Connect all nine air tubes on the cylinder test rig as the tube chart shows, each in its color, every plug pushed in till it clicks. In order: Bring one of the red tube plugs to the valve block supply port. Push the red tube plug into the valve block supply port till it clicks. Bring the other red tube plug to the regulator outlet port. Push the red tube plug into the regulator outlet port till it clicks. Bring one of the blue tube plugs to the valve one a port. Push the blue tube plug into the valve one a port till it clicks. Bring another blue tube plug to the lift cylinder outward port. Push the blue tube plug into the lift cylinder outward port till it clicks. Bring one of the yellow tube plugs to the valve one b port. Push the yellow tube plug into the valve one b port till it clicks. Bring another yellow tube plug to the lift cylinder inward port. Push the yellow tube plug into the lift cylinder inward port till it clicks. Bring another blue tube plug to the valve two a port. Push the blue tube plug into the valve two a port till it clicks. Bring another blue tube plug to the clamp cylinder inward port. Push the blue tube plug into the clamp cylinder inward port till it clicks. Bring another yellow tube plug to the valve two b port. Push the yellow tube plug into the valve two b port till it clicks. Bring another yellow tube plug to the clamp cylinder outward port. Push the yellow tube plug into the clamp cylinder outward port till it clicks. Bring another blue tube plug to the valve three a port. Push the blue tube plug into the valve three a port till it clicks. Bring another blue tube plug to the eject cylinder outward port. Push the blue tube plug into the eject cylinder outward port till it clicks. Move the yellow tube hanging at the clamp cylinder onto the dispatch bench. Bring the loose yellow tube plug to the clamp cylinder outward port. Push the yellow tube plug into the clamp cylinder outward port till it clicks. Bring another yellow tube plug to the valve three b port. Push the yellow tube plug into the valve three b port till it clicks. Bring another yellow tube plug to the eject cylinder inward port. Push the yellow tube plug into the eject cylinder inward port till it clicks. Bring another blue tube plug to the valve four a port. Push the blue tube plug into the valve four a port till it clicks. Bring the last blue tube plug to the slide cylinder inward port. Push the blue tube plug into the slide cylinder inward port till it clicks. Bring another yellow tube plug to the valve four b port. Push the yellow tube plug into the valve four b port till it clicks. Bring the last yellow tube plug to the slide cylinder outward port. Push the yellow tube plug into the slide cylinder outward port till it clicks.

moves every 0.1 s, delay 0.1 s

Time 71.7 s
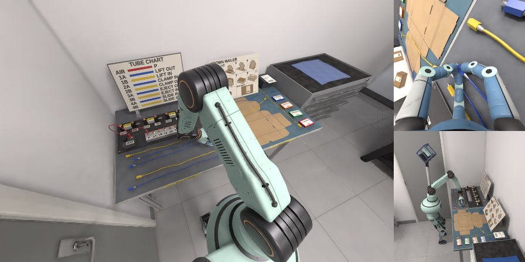C553 R532677366570567526437574476004t500492642i510503644m489503643e506555323 E480553

Rt500521485i466484469m534484470
R500500501m534484469
R500500501
R500499500
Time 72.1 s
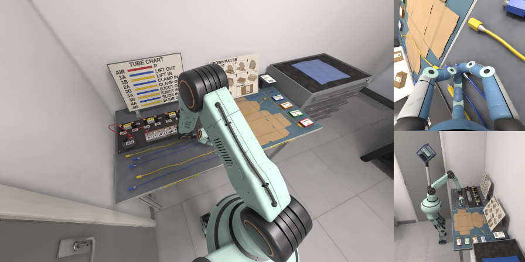C553 R532677367570567526438574477000t500496641i510502644m490502644e506555323 E480553

R500497500
R500492500
R500486500
R500484500
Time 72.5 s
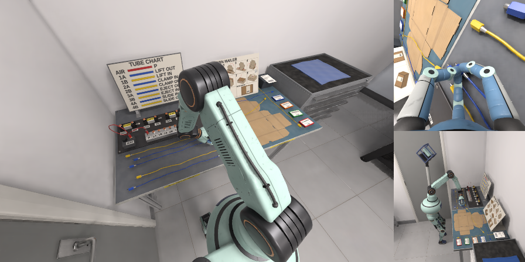C553 R532674367570567527437574477000t500496641i510502644m490502644e506553323 E480553

R500484500
R500489500
R500494500
hold
